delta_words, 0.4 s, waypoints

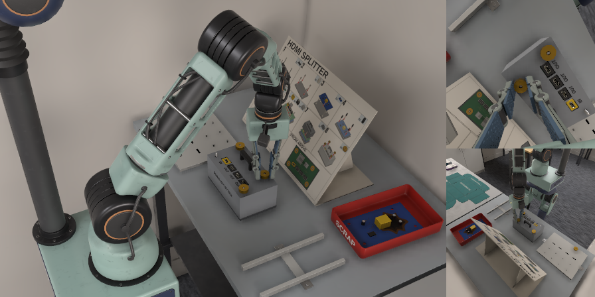R 104 1009 1118, 0 100 1, -100 0 -9, 23. Base. Camera 1970, 0 64 77, 100 0 0

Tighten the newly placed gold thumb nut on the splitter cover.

R away 1 cw 55 tipleft 1 close 4 B500500500
